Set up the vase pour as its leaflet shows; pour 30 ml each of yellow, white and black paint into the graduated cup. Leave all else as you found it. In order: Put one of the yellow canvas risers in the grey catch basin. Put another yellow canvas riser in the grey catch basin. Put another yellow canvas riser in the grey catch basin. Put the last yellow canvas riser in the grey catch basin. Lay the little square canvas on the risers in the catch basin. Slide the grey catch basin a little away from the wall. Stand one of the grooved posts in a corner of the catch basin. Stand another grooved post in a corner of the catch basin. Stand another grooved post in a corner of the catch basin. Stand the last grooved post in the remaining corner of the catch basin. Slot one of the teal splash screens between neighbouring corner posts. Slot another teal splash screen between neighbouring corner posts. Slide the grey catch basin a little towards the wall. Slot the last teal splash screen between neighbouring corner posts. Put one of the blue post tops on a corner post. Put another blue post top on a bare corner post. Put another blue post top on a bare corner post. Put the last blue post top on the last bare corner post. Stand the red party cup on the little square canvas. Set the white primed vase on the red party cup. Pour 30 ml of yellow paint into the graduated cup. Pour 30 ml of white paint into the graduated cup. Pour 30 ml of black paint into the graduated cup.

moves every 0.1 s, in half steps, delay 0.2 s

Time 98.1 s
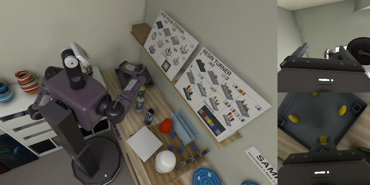C551 R506776507519591537589500455029e524674425 L423685448500400500422500437110e355736387

R500520496
hold
hold
hold
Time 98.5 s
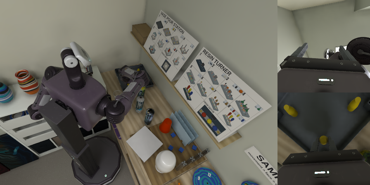C551 R504786508517591539591500460029e523682426 L423685448500400500422500437110e355736387

hold
hold
hold
R501496498
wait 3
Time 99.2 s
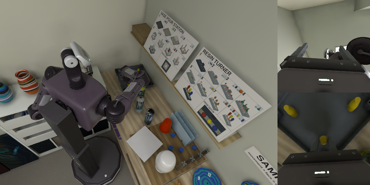C551 R504786508517590539591500459029e523682426 L423685448500400500422500437110e355736387

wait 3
R499502497
R499506497
R501508498
R501510498
R499510497
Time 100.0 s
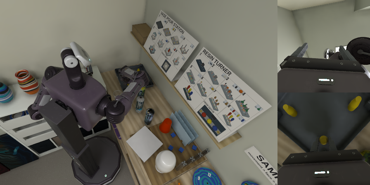C551 R504787508517591539591500459029e523682426 L423685448500400500422500437110e355736387

R500508496
R500508496
R501510498
R499510497497500501500
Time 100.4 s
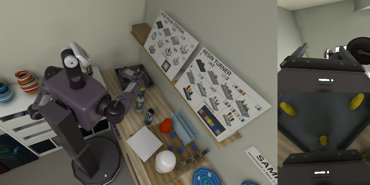C551 R504789508517590539591500459029e522684426 L423685448500400500422500437110e355736387

R499510497
R502508497e501516498
R502504497
hold
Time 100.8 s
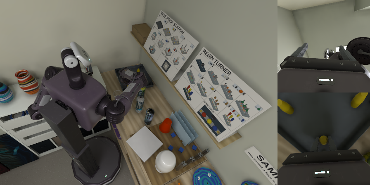C551 R504792508517591538591500459029e521686426 L423685448500400500422500437110e355736387

hold
R500500496500502500517
hold
R500500496500500500500
